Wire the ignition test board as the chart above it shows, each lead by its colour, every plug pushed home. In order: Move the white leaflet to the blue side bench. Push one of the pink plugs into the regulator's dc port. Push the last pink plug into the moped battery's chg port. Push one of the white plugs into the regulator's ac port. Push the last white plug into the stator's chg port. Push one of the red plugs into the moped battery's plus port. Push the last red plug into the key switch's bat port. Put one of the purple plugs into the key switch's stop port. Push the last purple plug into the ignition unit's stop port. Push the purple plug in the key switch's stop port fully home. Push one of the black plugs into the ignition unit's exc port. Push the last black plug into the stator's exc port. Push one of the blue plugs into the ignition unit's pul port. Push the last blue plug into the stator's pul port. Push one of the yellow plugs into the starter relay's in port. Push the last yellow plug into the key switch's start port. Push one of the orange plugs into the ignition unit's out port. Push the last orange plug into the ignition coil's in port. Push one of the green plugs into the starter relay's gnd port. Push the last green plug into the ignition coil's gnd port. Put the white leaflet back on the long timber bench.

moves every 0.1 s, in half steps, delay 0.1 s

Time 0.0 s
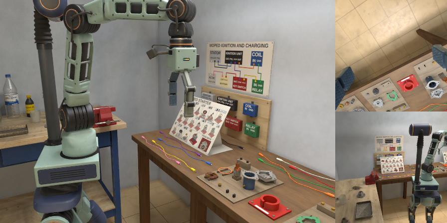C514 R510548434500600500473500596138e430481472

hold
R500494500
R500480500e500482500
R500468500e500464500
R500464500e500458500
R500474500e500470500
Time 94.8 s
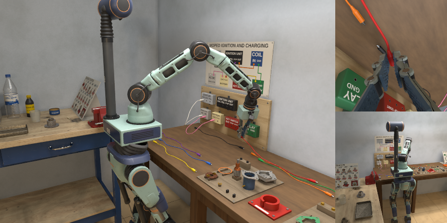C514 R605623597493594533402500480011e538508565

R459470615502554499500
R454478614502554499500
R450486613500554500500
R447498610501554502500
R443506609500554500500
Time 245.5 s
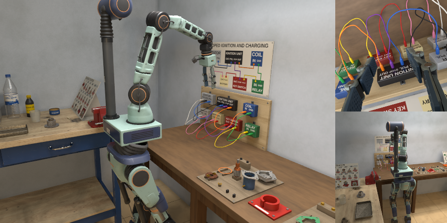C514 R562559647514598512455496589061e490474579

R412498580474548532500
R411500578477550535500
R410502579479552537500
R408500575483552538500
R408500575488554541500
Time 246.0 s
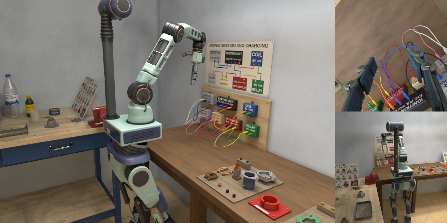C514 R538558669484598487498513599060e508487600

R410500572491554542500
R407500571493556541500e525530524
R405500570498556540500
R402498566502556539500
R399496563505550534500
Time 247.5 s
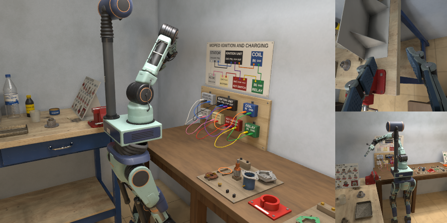C514 R452556714428564528563542565061e500487610

R385494544505516509500
R384494544504516507500
R385494544506516507500
R385492544506516509500
R386494546505516509500
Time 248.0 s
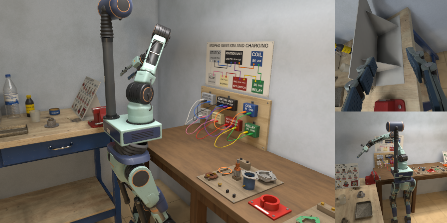C514 R420555726428558539567545559061e490487618

R386494546504516507500
R386492546506518507500
R386494546506518507500
R388494547506516507500
R392494544506516507500
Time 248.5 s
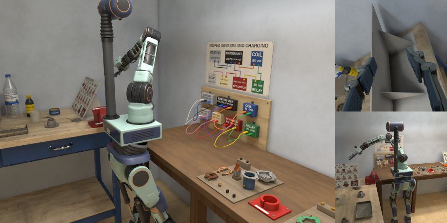C514 R388553737430552549571548551061e475491628

R400492542506516507500
R420494532506514507500
R447496525505510505500
R478496517
R496496509
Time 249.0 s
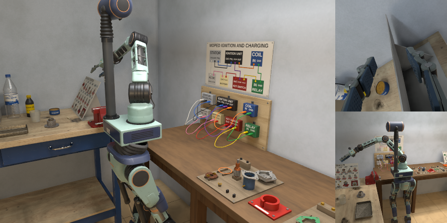C514 R363553746433546558574550545061e457497635

hold
hold
hold
hold
R502500501
hold
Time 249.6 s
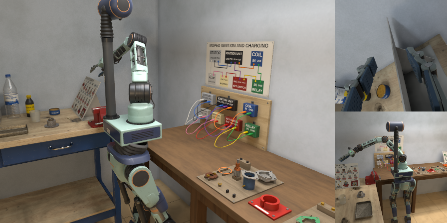C514 R362552747433546559574550545061e456497635

hold
hold
R495514495500500500495
R487528491500500500483
R480542487
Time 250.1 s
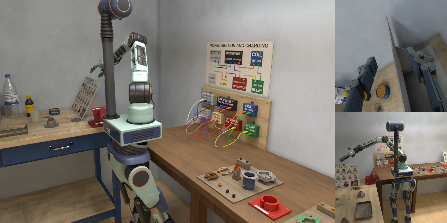C514 R362554746433546559574550545055e456497635

R475546486500500500483
R478540487
R485528490
R494514493
R499506498
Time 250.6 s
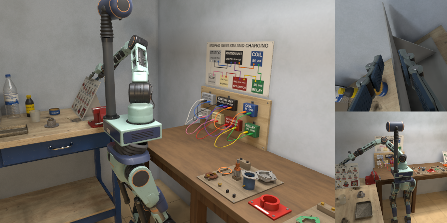C514 R356564743434546559574550545032e456501639

hold
R498500501500500500468
hold
hold
hold
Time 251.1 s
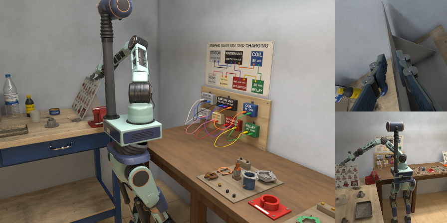C514 R356564743434546559574550545014e457501640

hold
hold
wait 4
R499498498
hold
hold
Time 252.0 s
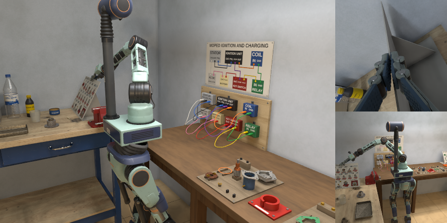C514 R356564743434546559574550545002e457501639

hold
R517482508
R540466518500502500500
R576464535500506500500
R600476547501506502500e555500506
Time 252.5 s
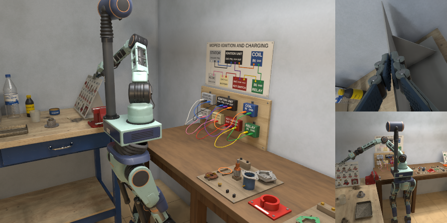C514 R362560746434547559575550544002e457499638

R615490558501506502500e568512515
R618496559501506502500
R612496552501508502500
R612494552501508502500
R615498549501508502500
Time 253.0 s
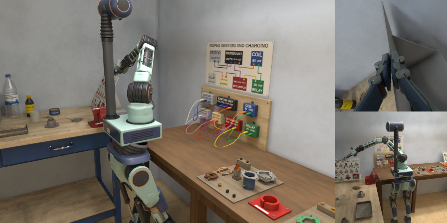C514 R390558759438546563577550540002e471501639

R618498544502508501500
R622496521
R622496490501504502500
R615496456
R603498428
